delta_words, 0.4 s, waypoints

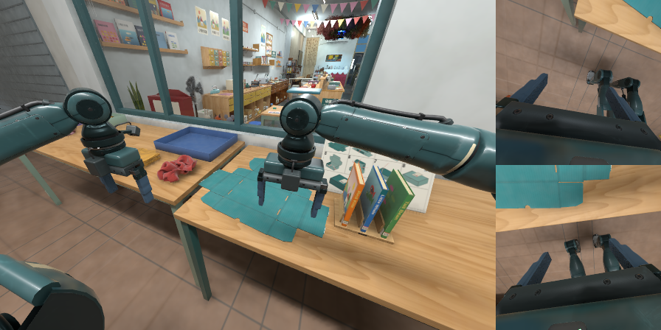R 91 278 286, 0 100 0, 95 0 -31, 110. L -299 271 325, 0 100 0, 95 0 -31, 110. Base. Head 18 31. Camera 508, 0 51 86, 100 0 0

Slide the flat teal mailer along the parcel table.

R right 0 L right 0 B509565481
